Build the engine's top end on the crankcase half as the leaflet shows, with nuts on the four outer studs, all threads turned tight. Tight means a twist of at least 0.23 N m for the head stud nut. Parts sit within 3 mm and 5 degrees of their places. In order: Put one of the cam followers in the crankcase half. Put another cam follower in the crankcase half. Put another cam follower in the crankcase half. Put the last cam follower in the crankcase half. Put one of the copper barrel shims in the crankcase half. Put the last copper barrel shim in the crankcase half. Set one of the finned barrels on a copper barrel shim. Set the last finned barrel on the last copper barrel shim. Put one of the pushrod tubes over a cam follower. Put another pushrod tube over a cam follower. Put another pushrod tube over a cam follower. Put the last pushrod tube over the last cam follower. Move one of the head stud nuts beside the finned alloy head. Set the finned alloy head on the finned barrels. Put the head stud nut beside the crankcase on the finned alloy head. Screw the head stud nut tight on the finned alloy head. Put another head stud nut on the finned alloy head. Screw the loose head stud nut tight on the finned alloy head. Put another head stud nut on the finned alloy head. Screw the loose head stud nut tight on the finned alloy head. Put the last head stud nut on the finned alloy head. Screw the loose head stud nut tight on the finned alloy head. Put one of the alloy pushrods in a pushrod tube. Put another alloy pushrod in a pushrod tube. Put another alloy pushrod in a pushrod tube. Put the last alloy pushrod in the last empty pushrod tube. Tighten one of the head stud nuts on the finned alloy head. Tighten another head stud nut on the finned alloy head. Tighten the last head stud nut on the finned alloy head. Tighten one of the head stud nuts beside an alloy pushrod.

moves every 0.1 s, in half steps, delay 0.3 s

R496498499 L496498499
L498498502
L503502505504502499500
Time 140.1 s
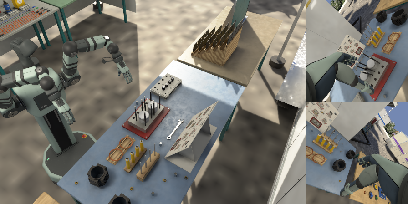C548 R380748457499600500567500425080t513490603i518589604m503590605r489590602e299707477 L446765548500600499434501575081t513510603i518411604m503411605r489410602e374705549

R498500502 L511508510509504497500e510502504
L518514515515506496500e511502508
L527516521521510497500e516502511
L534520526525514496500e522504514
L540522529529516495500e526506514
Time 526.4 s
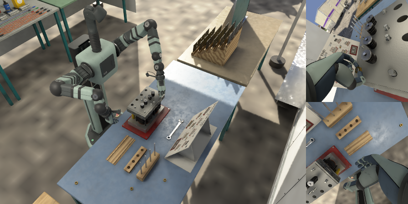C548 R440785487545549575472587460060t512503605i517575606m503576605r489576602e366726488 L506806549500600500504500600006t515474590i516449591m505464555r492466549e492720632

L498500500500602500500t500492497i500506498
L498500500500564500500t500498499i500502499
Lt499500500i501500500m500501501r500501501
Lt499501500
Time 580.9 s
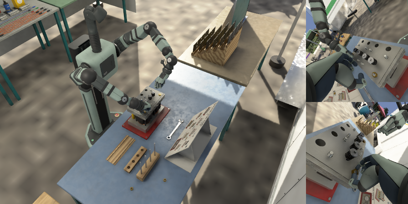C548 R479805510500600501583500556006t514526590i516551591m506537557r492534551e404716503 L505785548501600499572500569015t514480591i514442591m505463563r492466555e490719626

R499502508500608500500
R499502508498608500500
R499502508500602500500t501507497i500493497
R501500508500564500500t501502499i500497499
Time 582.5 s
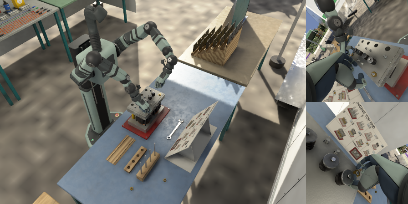C548 R480806511499600501592502462010t514523590i515555591m506537557r492534550e408706518 L506785549500600499572500569015t514480591i514442591m505463563r492466555e490719626

R500498502500390498500
R500498502500390500500m500500501r500500501
R500498502500390500500
R500498502500390500500
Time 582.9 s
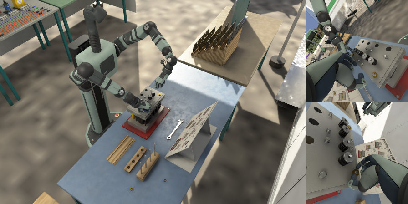C548 R479805511499600500590501543011t514522590i515556592m506537561r492534555e403714505 L505785548501600499572500569015t514480591i514442591m505463563r492466555e490719626

R498498502502398500500i500498500
R497500504502438500500i500495500
R497500504500480500500
R495498503i501495500
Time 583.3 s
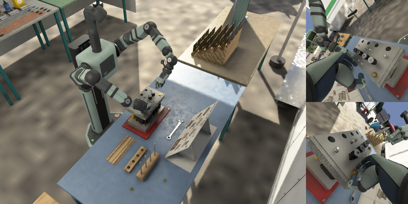C548 R480805510500600500530500596011t514522590i515556592m506537562r492534555e414725503 L506785548501600499572500569015t514480591i514442591m505463563r492466555e490719626

Rt501503500i501498499
Rt501507498i501495497m500500498r500500498
Rt501511496i501492495m500500497
Rr500500497
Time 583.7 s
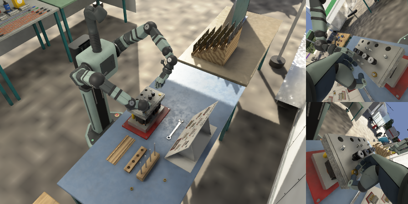C548 R479805511500600500521500598008t514523590i515551592m506537562r492534555e416726503 L505785549501600499572500569015t514480591i514442591m505463563r492466555e490719626

R498498502500508500500t501510497i502491496m500500497
R500498502500546500500r500500498
R500500502500588500500t501510496i502491495m500500497r500500498e448458493
R498500502500606500500r500500498
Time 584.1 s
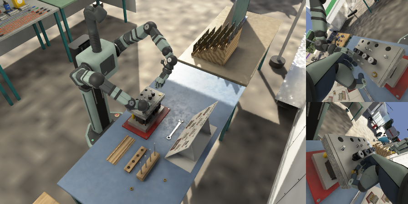C548 R479805510500600500523500597006t514525590i515550591m506537559r492534552e415726503 L506785549500600499572500569015t514480591i514442591m505463563r492466555e490719626

R496500501500608502500
R497500504500608502500m500500498r500500498
R497500504498610500500
R497500506498610500500
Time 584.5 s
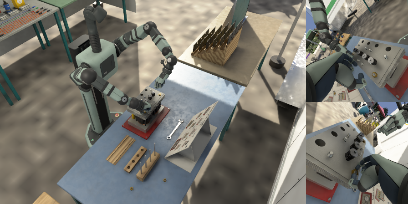C548 R480805510499600501583500556006t514525590i516550592m506537556r492534550e404716504 L505785548501600499572500569015t514480591i514442591m505463563r492466555e490719626

R497500506500608500500m500501498r500501498
R499502508500608500500
R499500508500602500500t501507497i501493496r500501499
R499500508500564500500t500502499i500497499m500499501r500499501
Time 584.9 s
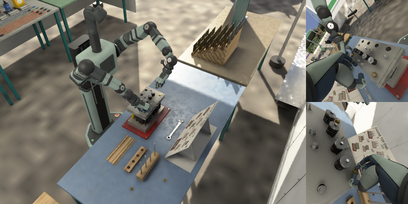C548 R479805510499600501597501476006t514526590i516551592m506537554r492534549e405707515 L505785548500600499572500569015t514480591i514442591m505463563r492466555e490719626

R499500506500522500500t500499500i500499500
R497500504500504500500i500501500
R497502504t501498500
Rt501498500i500501499
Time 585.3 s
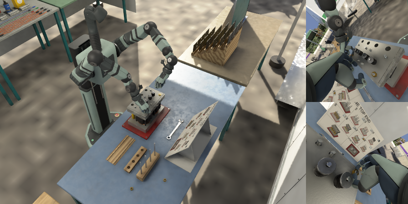C548 R479805510499600500574501432006t513526590i515552592m506537554r492534548e414706527 L506785549500600499572500569015t514480591i514442591m505463563r492466555e490719626

Rt500497500i500502499
hold
Rt500499500i500502500
Ri499502500m500500503r500500503
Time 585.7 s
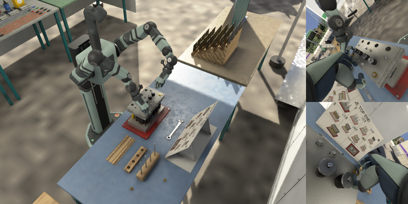C548 R479806510499600500574501432009t514523590i515554592m506537554r492534549e414706527 L506785549500600499572500569015t514480591i514442591m505463563r492466555e490719626

Rm500500505r500500504
Rm500500505r500500505
Rm500500505r500500504
Rt501501501
hold
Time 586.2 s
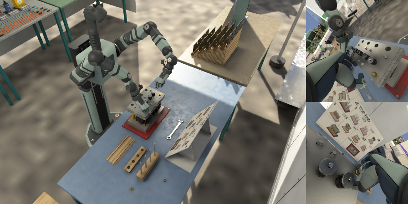C548 R479806511499600500574501432011t514522590i515556591m506536558r492533552e414706527 L506785549500600499572500569015t514480591i514442591m505463563r492466555e490719626

Rr500500501
R496500497m499500501
hold
Rm500500501
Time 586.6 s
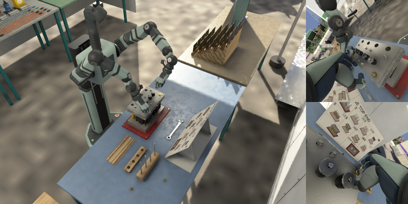C548 R479806511499600500574501432011t514523591i514556591m506536562r492533555e414706527 L506785549500600499572500569015t514480591i514442591m505463563r492466555e490719626

R498500500
hold
R498500502500486500500
R498498502500444500500
R496498499500408500500e444514410
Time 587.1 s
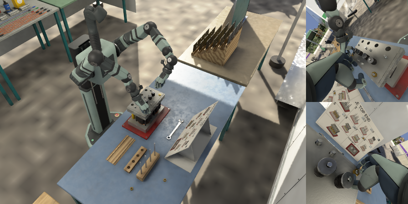C548 R479806510499600500574501432010t515523591i514556591m505536563r492533555e414706527 L506785549500600499572500569015t514480591i514442591m505463563r492466555e490719626

R494498497500394500500
R497500495502390500500
R500498498500388498500
R500498502500388498500
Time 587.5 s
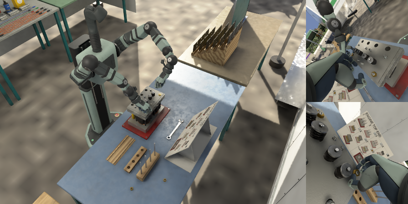C548 R479806511498600500599502485010t515523591i514556591m505536563r492533555e404708512 L505785549501600499572500569015t514480591i514442591m505463563r492466555e490719626

R499498504500390500500
R497498504500390500500
R498498502500390500500
R498500502502406500500t500502499i500498500
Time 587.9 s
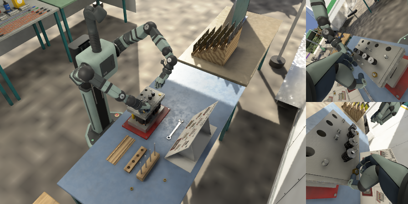C548 R479806510499600500576500565010t515523591i514556591m505536563r492533555e405717503 L505785549501600499572500569015t514480591i514442591m505463563r492466555e490719626

R497500504502448502500t500505499i500495500
R495498503500484502500t500504500
Rt500503500i501495500
Rt500500499i500498499
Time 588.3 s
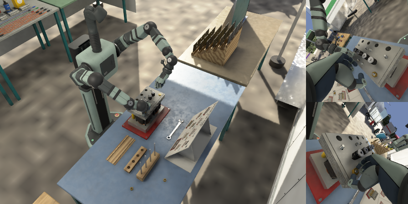C548 R480806510499600500522500598008t515525590i515554591m506536563r492533555e415727503 L506785548500600499572500569015t514480591i514442591m505463563r492466555e490719626

R498500502t501504497i501495497m500500498r500501498
Rt502508495i502492495m500500497r500500497
hold
R498498502500514500500t501509497i501491496m500500497r500500498
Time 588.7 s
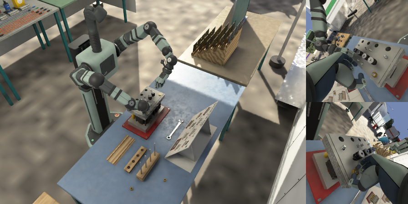C548 R479806510499600500521500598006t514525590i515552592m506536562r492534555e416727503 L505785549501600499572500569015t514480591i514442591m505463563r492466555e490719626

R496498501500556500500i501491496m500500497r500500498
R496498501498594498500r500500498
R496498501498606500500t501509496m500500497r500500498e443454499
R496498501500608500500
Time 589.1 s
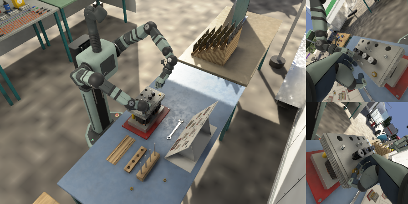C548 R479806510499600501539500592005t515526590i515552591m506536558r492534552e412724503 L506785549500600499572500569015t514480591i514442591m505463563r492466555e490719626

R498500502500610500500m500500497r500500498
R498500502500610500500
R497500504500610500500
R497500504500610502500m500501499r500501499
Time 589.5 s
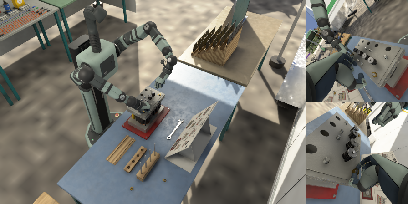C548 R479806510499600501594501534005t515526590i515552591m506536555r492534550e402713504 L505785548500600499572500569015t514480591i514442591m505463563r492466555e490719626

R499500504500610502500
R499500506498596500500t500506497i501494497
R499498506498554498500t500502500i500499500m500499500r500499500
Rt500499500i500501500m500499501
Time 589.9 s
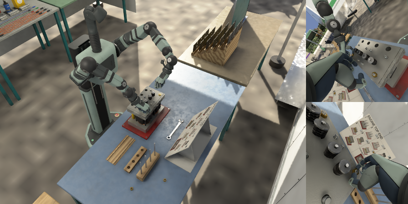C548 R479806510498600501588502452006t515526590i515552591m506537553r492534548e409706519 L505785549500600499572500569015t514480591i514442591m505463563r492466555e490719626

R500500502500502500500
Rt501499500i500501500
Rt501499500i500501500
Rt501497501i500502500
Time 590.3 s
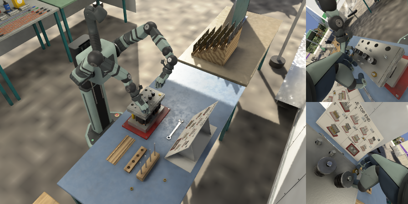C548 R479806510499600501574501433007t514525590i515553592m506536554r492534548e414706526 L505785549501600499572500569015t514480591i514442591m505463563r492466555e490719626

Rt500497500
Rt500498500
Rt499500500i500501500m500500503r500500504
R496498499500486500500m500500505
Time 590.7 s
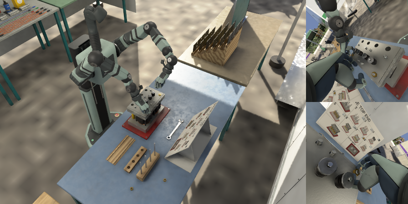C548 R479806510499600500574501433011t515522591i515555592m506536554r492534548e414706526 L506785549500600499572500569015t514480591i514442591m505463563r492466555e490719626

R496498499500444500500m500500505r500500505
R498498500502408500500m500500505r500500504
R496500497502394500500
R496500497500390498500
R498498500500390498500
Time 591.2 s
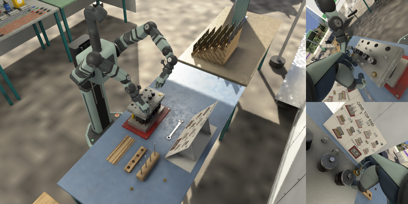C548 R479806511498600500590502456011t514523591i515556592m506536559r492533553e407707516 L506785549500600499572500569015t514480591i514442591m505463563r492466555e490719626

R500498502500390500500
R500498502500390500500
R497498504502390500500
R498500502502390500500m500500501
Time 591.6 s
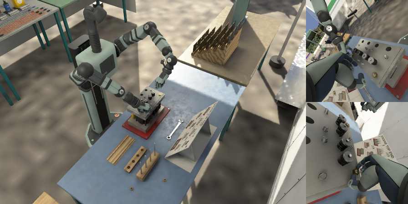C548 R479806510499600500593501537011t514523591i515556592m506536562r492533555e403715504 L505785548501600499572500569015t514480591i514442591m505463563r492466555e490719626

R498500502500404500500t500503500i500497500
R495500503500448500500t500505500i500495500
R495498503500486500500i500495500
R495496503500498500500i500495500
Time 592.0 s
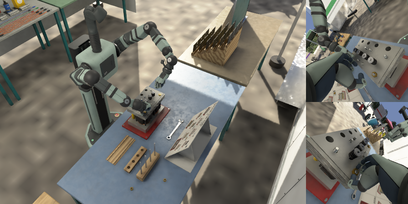C548 R480806510499600500535500594010t514523591i515556592m506536562r492533555e415726503 L506785548501600499572500569015t514480591i514442591m505463563r492466555e490719626

Rt501501498i501497498m500500499
Rt501505496i501494496m500500498r500501498
Rt502509495i502491494m500500497r500500497
Rm500500497
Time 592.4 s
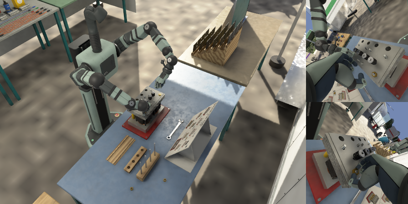C548 R479806510500600500521500598006t514525592i515552593m506536563r492533555e416727503 L505785549501600499572500569015t514480591i514442591m505463563r492466555e490719626

R498498500500514500500t501509496i502491495m500500497r500500498
R498498500500556500500m500500497r500500498
R496498501500594500500r500500498e445454491
R496498501500608500500i501491496m500500497r500500498
